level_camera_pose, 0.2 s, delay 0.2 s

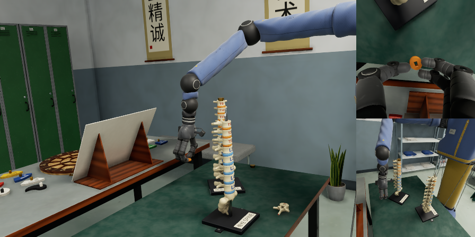R 3 465 1469, -13 99 5, -55 -3 -84, 19, tips 0 -23 158, 15 21 160, -15 17 159. Base. Camera 596, -1 18 98, 100 7 0
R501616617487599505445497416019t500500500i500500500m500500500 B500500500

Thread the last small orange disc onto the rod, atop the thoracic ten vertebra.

R507596601495600501467499406004t500503499i500496499
